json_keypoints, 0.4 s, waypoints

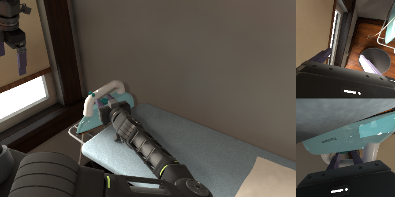R 545 158 951, 42 90 -9, -90 43 0, 40. L 325 363 1142, 0 34 -94, 0 -94 -34, 110. Camera -84 -527 1525, 68 50 -53, 59 -81 0
{"right": {"points": [494.3, 50.0, 961.7, 572.4, 145.4, 951.2, 517.9, 171.0, 951.2]}, "left": {"points": [324.9, 322.5, 1255.5, 325.2, 301.5, 1120.7, 325.5, 424.0, 1164.3]}}

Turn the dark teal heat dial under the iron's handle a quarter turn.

{"right": {"points": [494.4, 49.6, 962.0, 579.2, 141.8, 951.4, 511.2, 173.7, 951.4]}, "left": {"points": [325.0, 322.7, 1255.6, 325.3, 301.6, 1120.7, 325.5, 424.1, 1164.3]}}
